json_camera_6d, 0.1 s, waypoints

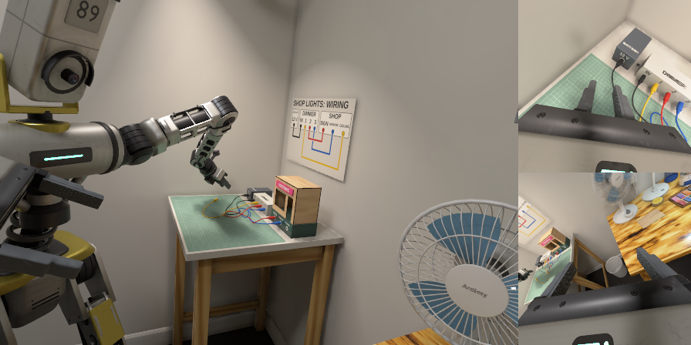R -221 71 362, 77 40 50, 24 53 -81, 110. L -155 57 1324, 43 55 72, 77 20 -61, 31. Base. Camera 1256, 9 -97 -21
{"right": {"position": [-0.221, 0.071, 0.362], "rotation": [0.590, -0.744, -0.314, 0.243, 0.534, -0.810], "gripper": 0.110}, "left": {"position": [-0.155, 0.057, 1.324], "rotation": [0.478, -0.813, 0.332, 0.768, 0.203, -0.608], "gripper": 0.031}, "base": [0.000, 0.000, 0.000]}

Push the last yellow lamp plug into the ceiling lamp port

{"right": {"position": [-0.221, 0.071, 0.362], "rotation": [0.590, -0.744, -0.314, 0.243, 0.534, -0.809], "gripper": 0.110}, "left": {"position": [-0.197, 0.069, 1.297], "rotation": [0.365, -0.822, 0.437, 0.893, 0.176, -0.415], "gripper": 0.031}, "base": [-0.001, 0.000, 0.000]}
